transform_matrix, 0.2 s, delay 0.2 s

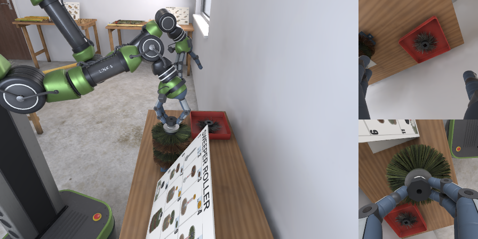R 592 168 213, -1 0 -100, -100 -4 1, 30, tips 0 -23 144, 12 24 146, -12 23 146. L 560 480 273, 35 -13 -93, 34 94 0, 126, tips 0 84 140, 12 -83 141, -12 -83 141. Base. Camera 802 -397 601, -26 80 -54, 94 33 3
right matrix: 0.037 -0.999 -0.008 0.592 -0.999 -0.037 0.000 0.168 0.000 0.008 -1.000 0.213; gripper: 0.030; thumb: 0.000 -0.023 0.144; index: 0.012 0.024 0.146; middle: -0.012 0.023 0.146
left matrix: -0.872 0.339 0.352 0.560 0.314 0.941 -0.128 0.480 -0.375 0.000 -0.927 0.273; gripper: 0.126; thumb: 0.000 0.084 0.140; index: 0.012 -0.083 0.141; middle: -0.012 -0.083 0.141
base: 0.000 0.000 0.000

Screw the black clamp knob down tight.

right matrix: -0.833 -0.553 -0.004 0.593 -0.553 0.833 0.002 0.168 0.002 0.004 -1.000 0.213; gripper: 0.015; thumb: 0.000 -0.017 0.143; index: 0.012 0.017 0.145; middle: -0.012 0.018 0.145
left matrix: -0.872 0.339 0.352 0.560 0.314 0.941 -0.128 0.480 -0.375 -0.001 -0.927 0.273
